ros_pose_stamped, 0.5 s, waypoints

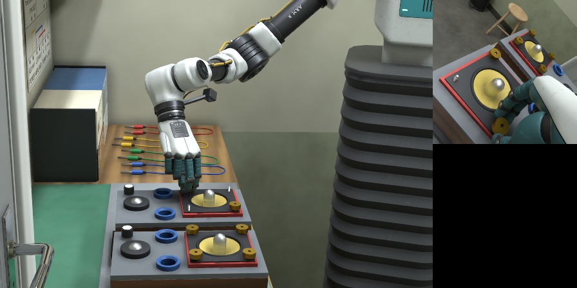R 473 -454 133, -1 -1 -100, 79 61 -1, 17, tips 13 30 125, 24 62 126, 6 62 125, -10 40 66, -21 40 60. Base. Camera 1743 -95 697, -92 -21 -34, -24 97 4
pose: {position: {x: 0.4732, y: -0.4543, z: 0.1326}, orientation: {x: -0.442, y: -0.897, z: 0.006, w: 0.002}}
gripper: {position: 0.0172}
thumb: {thumb_x: 0.0133, thumb_y: 0.0298, thumb_z: 0.1247}
index: {index_x: 0.0242, index_y: 0.0618, index_z: 0.1260}
middle: {middle_x: 0.0065, middle_y: 0.0622, middle_z: 0.1254}
ring: {ring_x: -0.0097, ring_y: 0.0404, ring_z: 0.0664}
little: {little_x: -0.0213, little_y: 0.0396, little_z: 0.0596}
base: {forward: 0.0000, left: 0.0000, turn_left: 0.000}

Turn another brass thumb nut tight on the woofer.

pose: {position: {x: 0.4737, y: -0.4534, z: 0.1335}, orientation: {x: -0.774, y: -0.633, z: 0.001, w: 0.001}}
gripper: {position: 0.0016}
thumb: {thumb_x: 0.0163, thumb_y: 0.0362, thumb_z: 0.1236}
index: {index_x: 0.0240, index_y: 0.0607, index_z: 0.1258}
middle: {middle_x: 0.0065, middle_y: 0.0603, middle_z: 0.1248}
ring: {ring_x: -0.0097, ring_y: 0.0404, ring_z: 0.0667}
little: {little_x: -0.0213, little_y: 0.0393, little_z: 0.0594}
